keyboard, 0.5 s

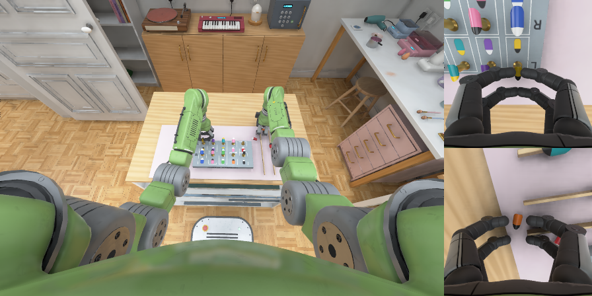R 220 746 533, -3 100 1, -15 0 -99, 25, tips 19 -21 130, 18 20 130, -18 21 131, -18 -20 131. L -98 692 443, 0 100 -4, -100 0 5, 6, tips 18 11 130, 18 -11 131, -18 -5 130, -18 6 130. Base. Camera 752, 0 88 48, 100 0 0

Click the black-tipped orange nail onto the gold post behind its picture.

R> f1 x12 thumb 0 5 0 index 0 -5 0 middle 0 -8 0 ring 0 8 0 L> f2 x6 thumb 0 2 2 index 0 -3 2 middle 0 -2 2 ring 0 2 2
